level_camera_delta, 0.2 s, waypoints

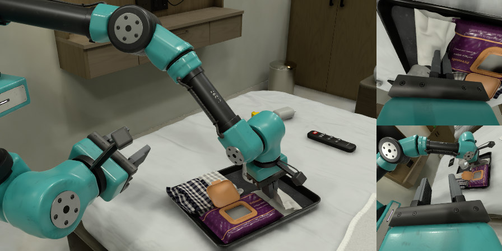R -107 334 607, 51 0 86, 75 50 -44, 40. L 203 616 867, 17 98 11, -87 20 -46, 2. Camera 1170, -1 44 90, 100 2 0

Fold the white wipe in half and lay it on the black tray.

R500500500 L504508503501502499498
